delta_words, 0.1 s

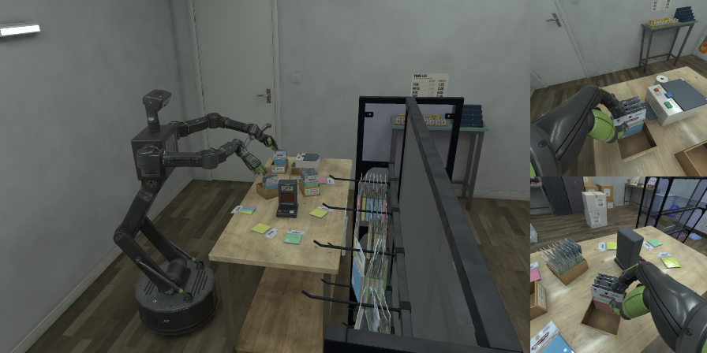R -52 935 2182, 47 84 26, 48 0 -88, 19, tips 15 30 124, 24 63 126, 6 64 125, -10 40 66, -22 39 60. L 26 934 2564, 51 85 -11, -21 0 -98, 19, tips 15 -30 124, 24 -64 125, 6 -64 125, -10 -40 66, -22 -39 59. Base. Camera 1091, -2 40 91, 100 4 0

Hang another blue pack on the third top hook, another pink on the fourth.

R right 2 down 13 near 5 tipaway 0t501499500i500500500m500501500r500500499l500500500 L down 14 away 5 tipaway 0t500501500i500500500r500500500l501500499 B500500500
